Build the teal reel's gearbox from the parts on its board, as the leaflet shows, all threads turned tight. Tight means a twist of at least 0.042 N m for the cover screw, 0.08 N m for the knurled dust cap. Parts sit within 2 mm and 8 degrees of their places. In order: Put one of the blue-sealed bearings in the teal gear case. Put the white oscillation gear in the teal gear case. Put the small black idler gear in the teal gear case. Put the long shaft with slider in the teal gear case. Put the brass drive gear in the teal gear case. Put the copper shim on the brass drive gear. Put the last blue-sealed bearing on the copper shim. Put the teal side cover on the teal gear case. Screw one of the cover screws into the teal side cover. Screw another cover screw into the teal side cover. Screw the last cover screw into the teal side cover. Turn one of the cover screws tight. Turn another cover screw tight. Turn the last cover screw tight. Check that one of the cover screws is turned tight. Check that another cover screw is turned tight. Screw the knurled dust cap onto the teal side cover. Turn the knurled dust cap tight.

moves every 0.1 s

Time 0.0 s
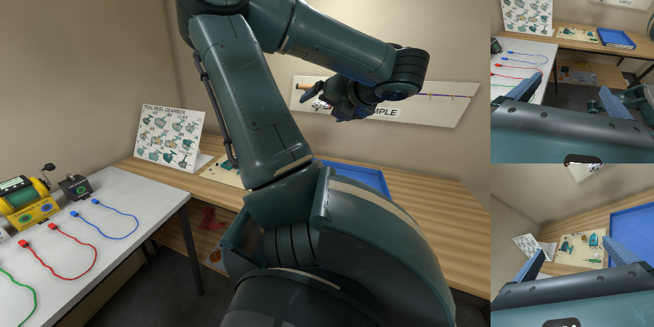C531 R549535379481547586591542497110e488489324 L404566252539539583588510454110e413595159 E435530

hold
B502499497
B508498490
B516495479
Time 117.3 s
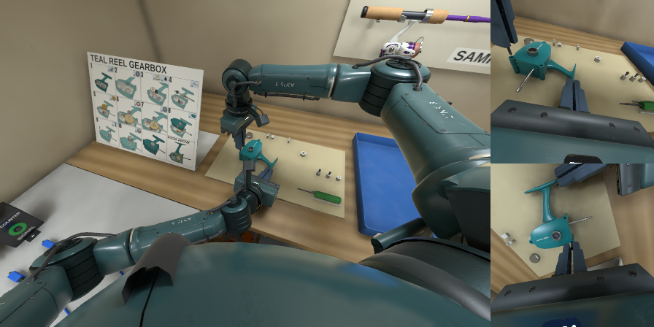C549 R498604359500600500445500416006e568542334 L520614345543534584589500455002e427592272 E480549

R501505500
R501506500
R500506500
R500506500
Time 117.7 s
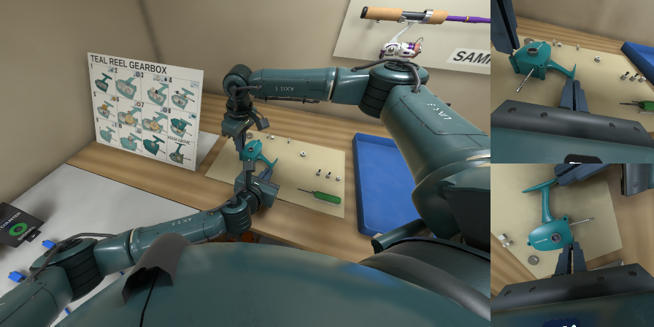C549 R498606359500600500445500416006e568543334 L520614345543534584589500455002e427592272 E480549

R500505500500499500500
R500505501
R500505501
R500505500
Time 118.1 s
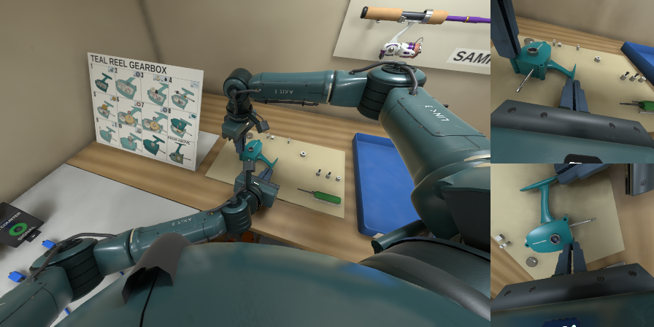C549 R498609360500600500446500416006e568544334 L520614345543534584589500455002e427592272 E480549

R500505500
R500506500
R500506500
R500500500 L500500500
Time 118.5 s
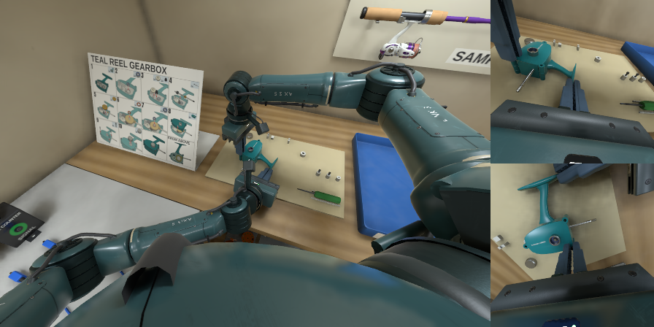C548 R498610360500600500446500416006e568545334 L520614345542534584589500455002e427592272 E480549

hold
hold
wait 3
R500500500500524500500
R500500500500549500500
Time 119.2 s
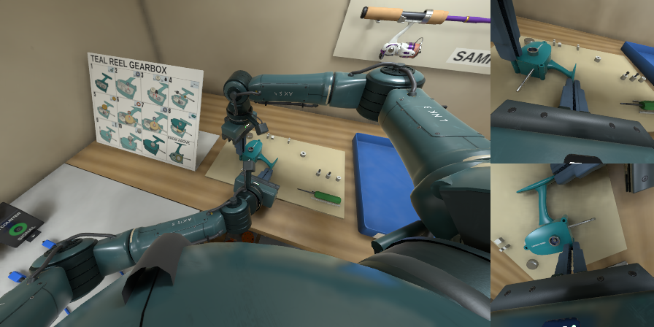C549 R498610360500600500435500424006e568545334 L520614345543534584589500455002e427592272 E480549

R500500500500559500500
R500500500500559500500
R500500500500559501500
R500500500500559501500
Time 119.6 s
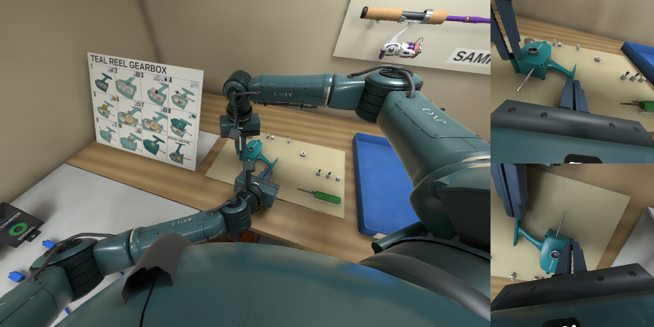C549 R498610360500600500400500501006e568546334 L520614345543534584589500455002e427592272 E480549

R500500500500559500500
R500500500500559500500
R500500500500559500500e500499500
R500500500500559500500
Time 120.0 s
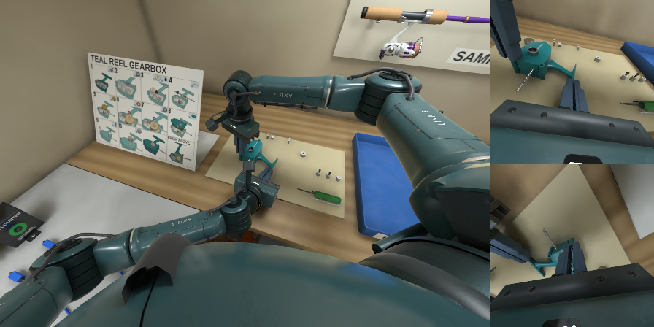C549 R498610360500600500428500570006e568547333 L520614345543534584589500455002e427592272 E480549

R500500500500559500500
R500501500501559500500
R500501500501560500500
R500500499500560501500
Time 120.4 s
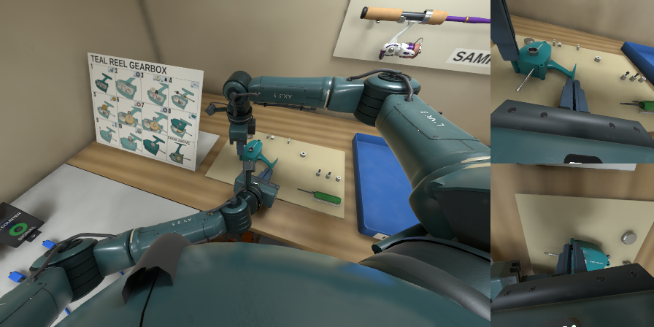C549 R498610360500600500518500598006e568548333 L520614345543534584589500455002e427592271 E480549

R500500499500560501500
R500500500500559500500
R500501500500559500500
R500501500500559500500e500500500
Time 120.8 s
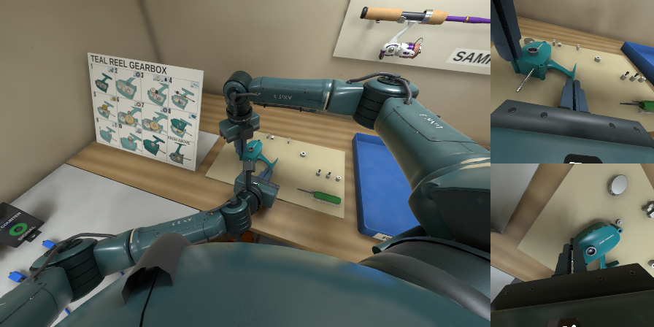C549 R498610360500600500582500558006e568550333 L520614345543534584589500455002e427592271 E480549

R500501500500559501500
R500501500500560500500
R500501500500560500500
R500501500500559500500
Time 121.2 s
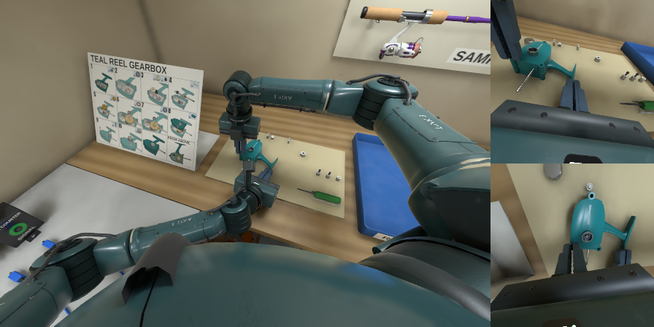C549 R498610360500600500593500463006e568550333 L520614345543534584589500455002e427592272 E480549

R500501500500559501500
R500501500500559501500
R500501500500560500500
R500501500500556500510
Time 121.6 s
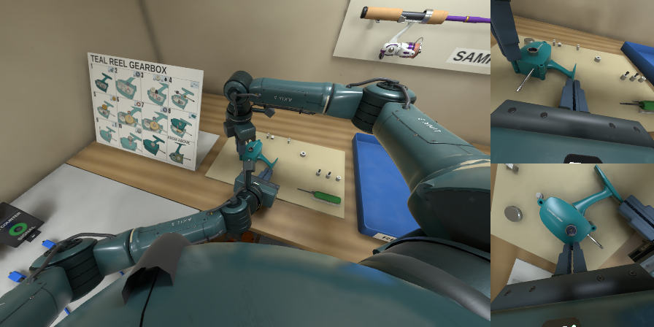C549 R498610360500600500542500409006e568552333 L520614345543534584589500455002e427592272 E480549

R500501500500535500507
R500500499500513500500
hold
hold
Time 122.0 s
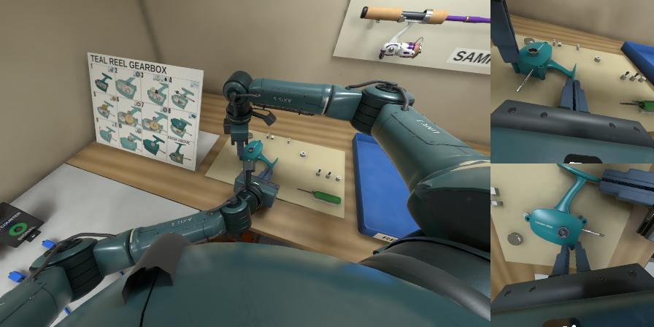C549 R498610360500600500500500400013e568553333 L520614345543534584589500455002e427592272 E480549

hold
R501496500500498500500
R503491499500495500500
R509488498500485500500
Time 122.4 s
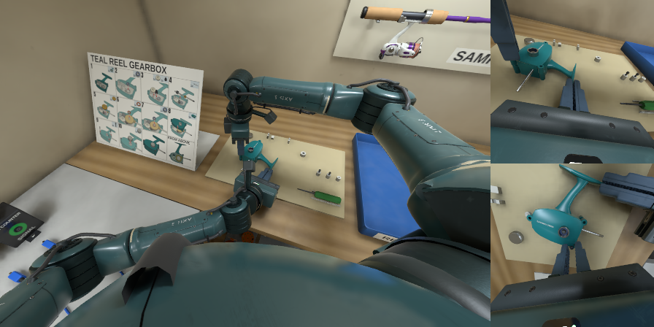C549 R499608359500600500504500400013e569552333 L520614345543534584589500455002e427592272 E480549

R516488496499473500500
R523492494499461500500e525489495
R528497492500452500500e528492493
R530499492500448500500e531496490
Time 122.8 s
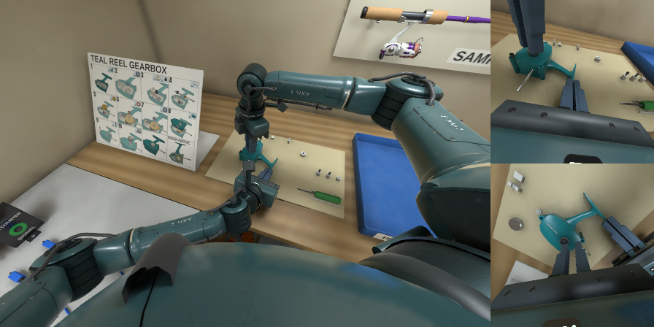C549 R508605357500600500554500416013e578549331 L520614345543534584589500455002e427592272 E480549

R530499492500447500500e529497489
R530499492500448500500e528496488
R530500491500448499500e528494487
R530500491500447499500
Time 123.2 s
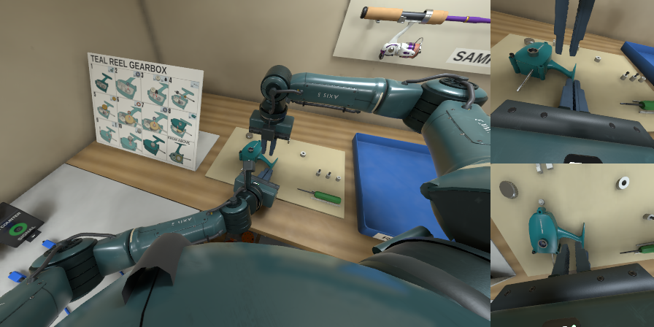C549 R521605353500600500598500478013e591547325 L520614345543534584589500455002e427592272 E480549

R530499492500447500503
R531499492499447500500
R530499492499448500500
R530500491500448500500
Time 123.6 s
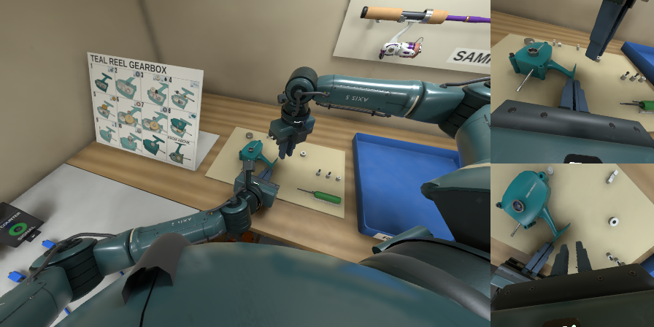C549 R534604350500600500585500553016e602545318 L520614345543534584589500455002e427592272 E480549

R530500491500447500500
R530499492500447500500
R530499492500447500500
R530499491500447500500
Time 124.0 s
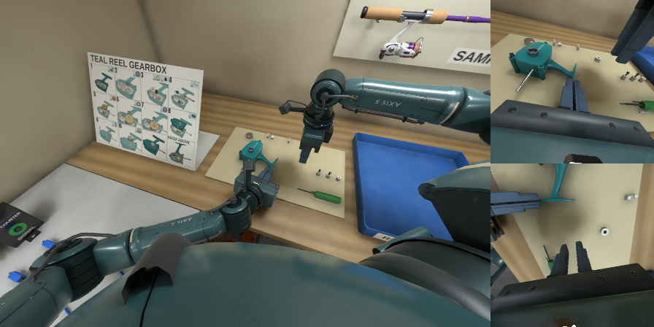C549 R547604346499600500523500597016e612544308 L520614345543534584589500455002e427592272 E480549

R530500491500447499500
R530500492500448499500
R530500492500448500500
R527502493500453500500
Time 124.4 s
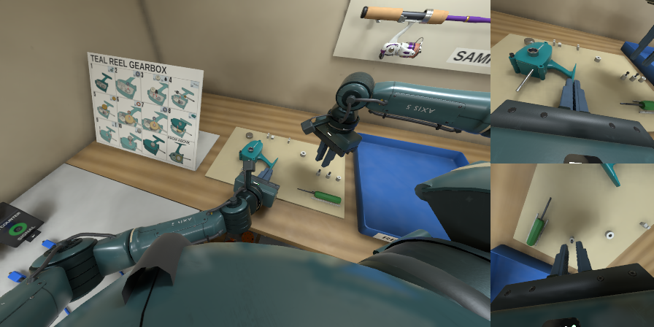C549 R560604343500600500448500586016e620542298 L520614345543534584589500455002e427592272 E480549

R522504494500460500500
R514506496500473500500
R508507498500486500500
R503505499500494500500
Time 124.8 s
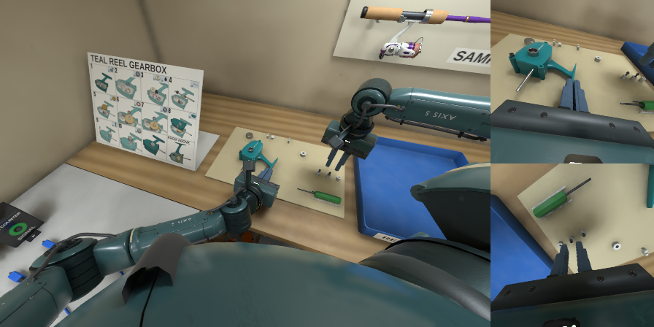C549 R567606341500600500418500557016e623541292 L520614345543534584589500455002e427592272 E480549

R501501500
hold
hold
R500504500
R500508500500500499497
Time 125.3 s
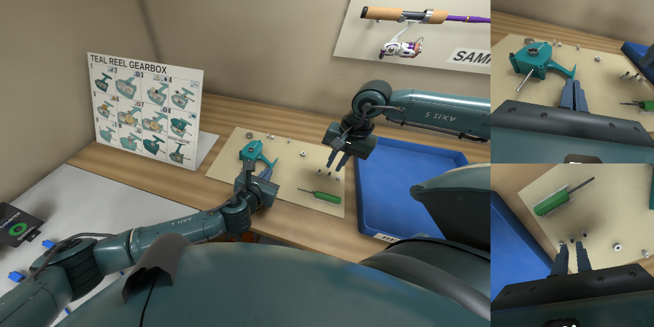C549 R567607341500600500417500556016e623541292 L520614345543534584589500455002e427592272 E480549

R500513500
R500515500
R500513499500501500500
R500508499
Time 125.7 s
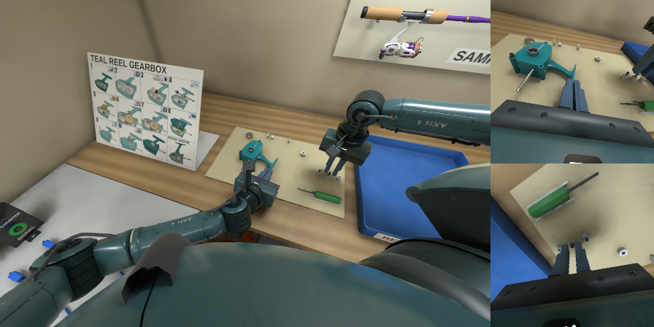C549 R567612341500600500417500556013e623542293 L520614345543534584589500455002e427592272 E480549

R500503500
hold
R500500500500500500495
R500500500
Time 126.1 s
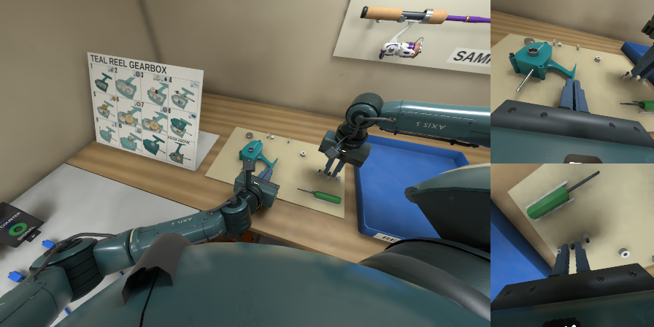C549 R567613340500600500417500556008e623542293 L520614345543534584589500455002e427592272 E480549

R500500500500500500497
hold
hold
R500500500500500500497
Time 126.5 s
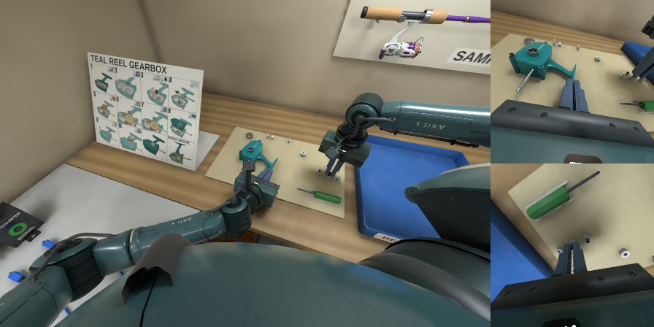C549 R567613340500600500417500556006e623542293 L520614345543534584589500455002e427592272 E480549

R500500500500500500504
hold
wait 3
R500497500
R500492500
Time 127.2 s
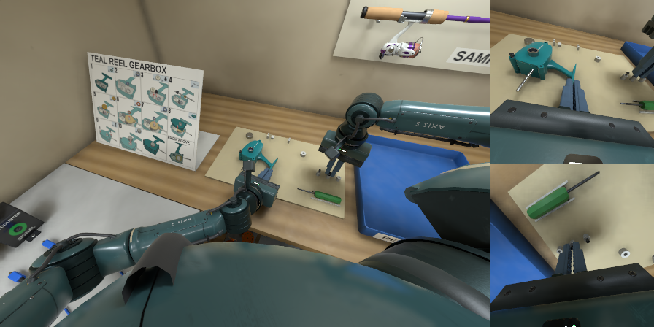C549 R567613340500600500417501556006e623542293 L520614345543534584589500455002e427592272 E480549

R500483500
R497476500500498500500
R488474502500490500500
R476476506500481500500e490499519
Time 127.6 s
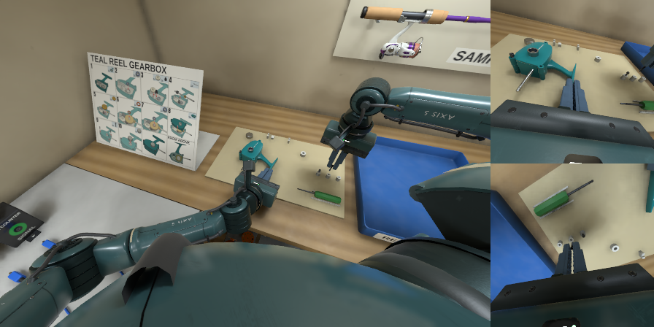C549 R565604341500600500414500551006e623541293 L520614345542534584589500455002e427592272 E480549

R460484509500469500500e480501534
R447493512500459500500e468503545
R440498513500454499500
R439498513500452500500
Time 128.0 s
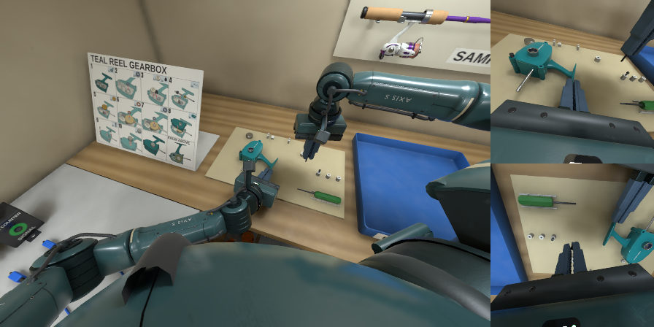C549 R547600345500600500400500507006e610542311 L520614345543534584589500455002e427592272 E480549

R438499513500451500500
R439499513500452500500
R443502512500456500500
R452504511500462501500e456501522
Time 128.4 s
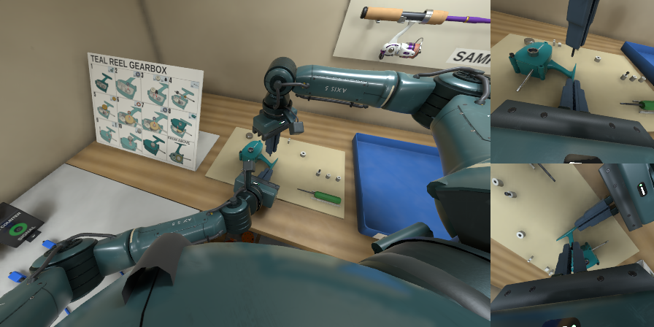C549 R518600351501600499425501434006e589545327 L520614345543534584589500455002e427592271 E480549

R468506507501474501500e470501513
R483506504501486501500e484502506
R494505501e494502502
R499502501500499500500e500501500
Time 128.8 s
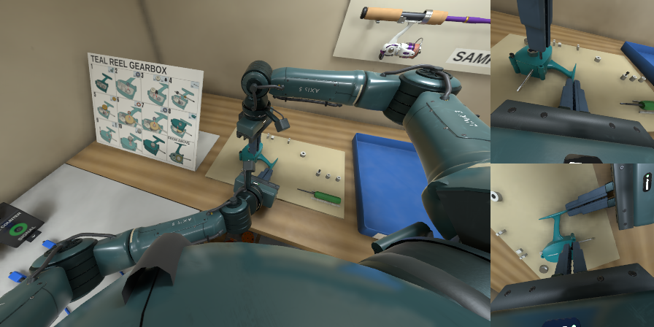C549 R509602353500600500444500417006e580545330 L520614345543534584589500455002e427592272 E480549

Re500500500
hold
R500500499
R500502499500498500500
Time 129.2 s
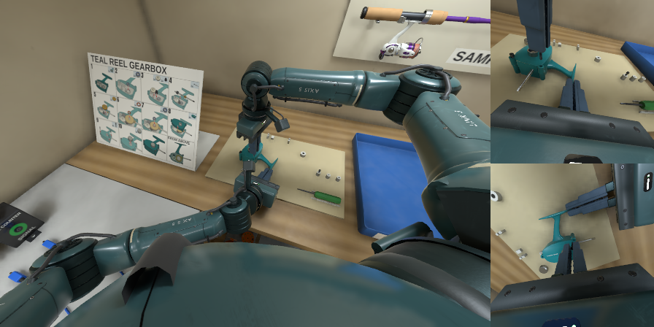C549 R509602353501600500445500417006e580545330 L520614345543534584589500455002e427592272 E480549

R499504499500496500500
R499505498500496501500
R499506499
R500506500
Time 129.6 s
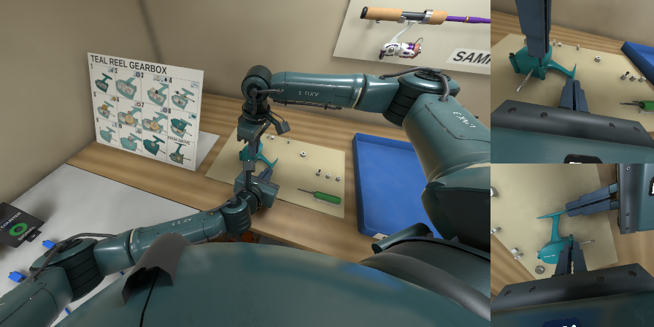C549 R508605353500600500448500414006e581546330 L520614345543534584589500455002e427592272 E480549

R501506500
R501505500
R501505500
R501505501
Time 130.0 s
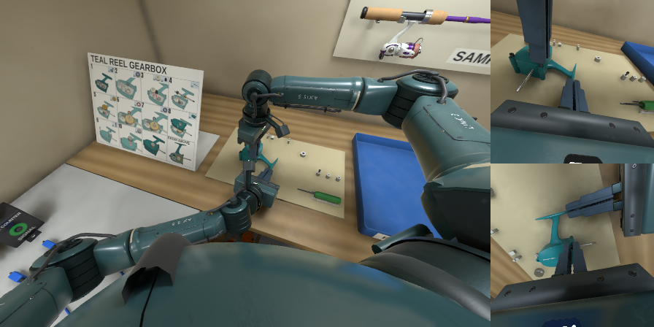C549 R509607353500600500448500414006e581547330 L520614345543534584589500455002e427592271 E480549

R501504502
R501504502
R500505500
R500505499
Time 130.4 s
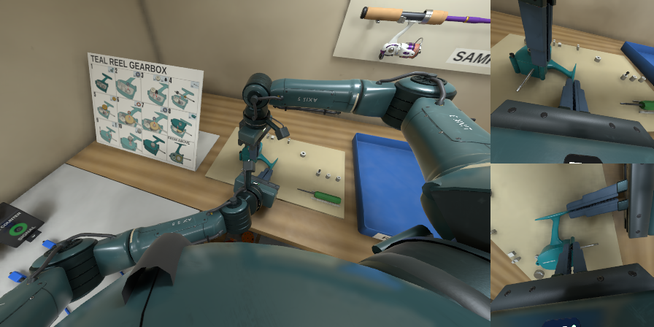C549 R509609353500600500448500414006e581548330 L520614345543534584589500455002e427592272 E480549

R500505499
R500505500
R500504500
R500500500 L500500500
hold
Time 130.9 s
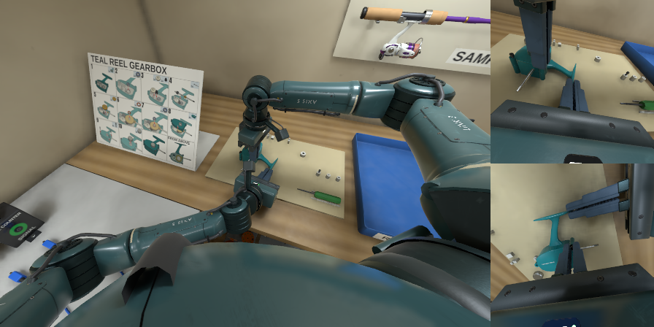C549 R509610353500600500448500414006e581548330 L520614345543534584589500455002e427592272 E480549

hold
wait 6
R500500500500524500500
R500501500500548500500
R500501500500558500500
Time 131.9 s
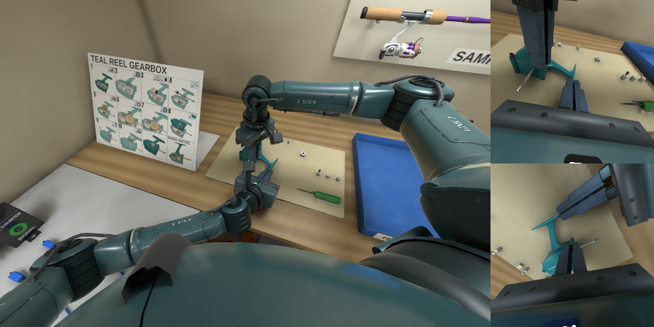C549 R509610353500600500423500437006e580549330 L520614345543534584589500455002e427592271 E480549

R500501500500559500500
R500501500500560500500
R500501500500559500500
R500501500500559501500
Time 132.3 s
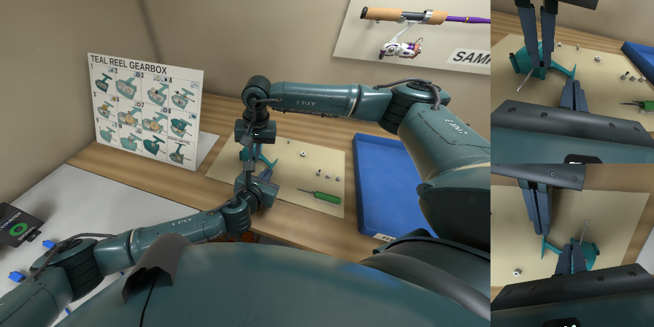C549 R509610353500600500402500519006e580551330 L520614345543534584589500455002e427592272 E480549

R500501500500559501500
R500501500500559500500e500501500
R500501500500559500500
R500501500500559500500
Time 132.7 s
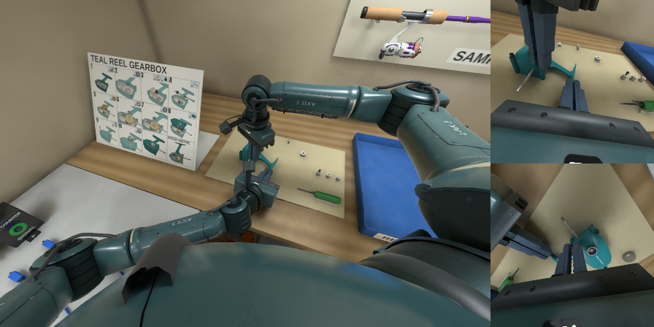C549 R509610353500600500451500587006e580552330 L520614345543534584589500455002e427592272 E480549

R500501500500559500500
R500501500500560500500
R500501500500560500500
R500501500500559500500
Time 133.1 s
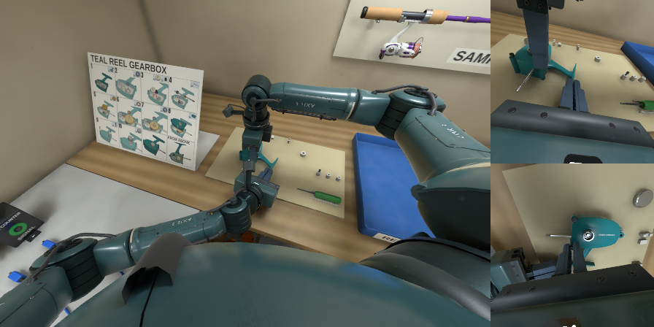C549 R509610353500600500536500593006e580554329 L520614345543534584589500455002e427592272 E480549

R500501500500559500500
R500501500500559500500
R500501500501559500500
R500501500501559500500
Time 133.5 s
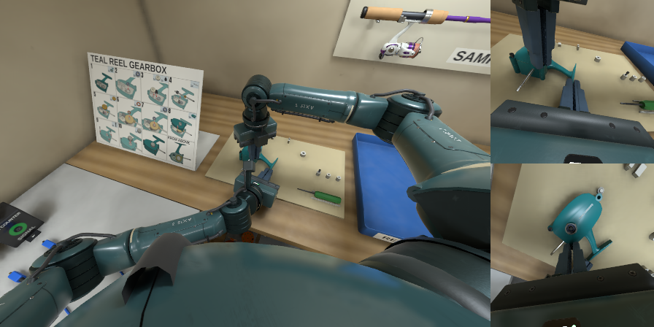C549 R509610353500600500595500532006e580556329 L520614345543534584589500455002e427592272 E480549

R500501500500559500500e500503499
R500501500500559501500
R500501500500559500500
R500501500500559500500
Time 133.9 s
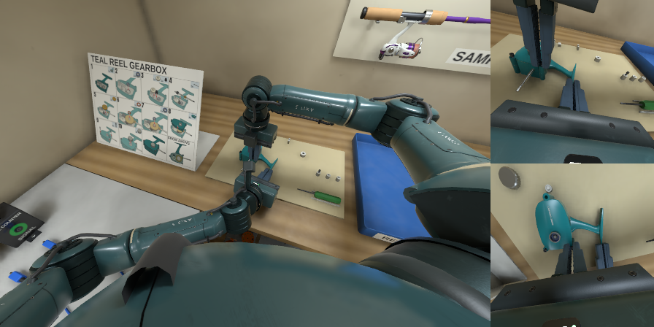C549 R509610353500600500586500448006e580558328 L520614345543534584589500455002e427592272 E480549

R500501500500560500500
R500501500500560500500
R500501500500555500510
R500501500500535501507
